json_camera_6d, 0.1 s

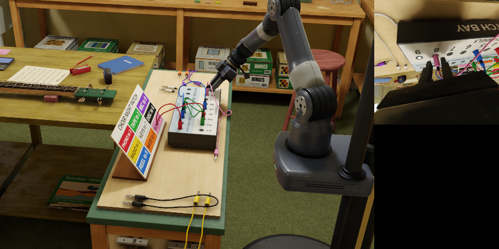R 102 -157 2075, -65 73 23, 24 48 -85, 24. Base. Camera 998, 2 -87 -49
{"arm": {"position": [0.102, -0.157, 2.075], "rotation": [0.726, 0.492, 0.481, 0.237, 0.477, -0.846], "gripper": 0.024}, "base": [0.000, 0.000, 0.000]}

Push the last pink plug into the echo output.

{"arm": {"position": [0.124, -0.187, 2.064], "rotation": [0.726, 0.492, 0.481, 0.237, 0.478, -0.846], "gripper": 0.024}, "base": [0.000, 0.000, 0.000]}
